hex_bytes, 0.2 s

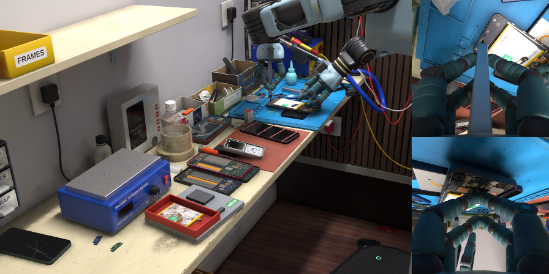R 274 605 1541, -71 70 6, -7 1 -100, 0, tips 17 -8 128, 19 2 126, -19 5 129, -19 -5 129. L 171 565 1586, -2 99 -15, 100 2 -4, 7, tips 18 13 131, 19 -10 131, -19 -4 130, -19 6 130. Base. Camera 645, -2 42 91, 100 5 0

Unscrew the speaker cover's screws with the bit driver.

800800800800800800FF780080080080080080080080080080080080080785E7FE71D7E12B1FFF800800800800800800800800800800800800800800800
